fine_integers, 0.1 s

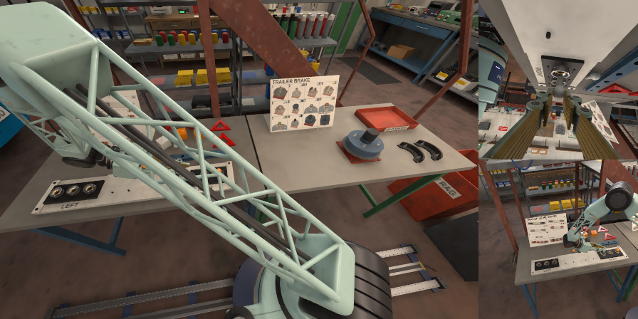R 507 382 102, 1 -89 -47, 100 0 3, 24. Base. Camera 56 200 675, 63 -10 -77, -15 -99 0
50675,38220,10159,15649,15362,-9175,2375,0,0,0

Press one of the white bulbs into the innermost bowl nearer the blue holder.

50634,38196,9317,15696,15423,-9156,1494,-9,7,0
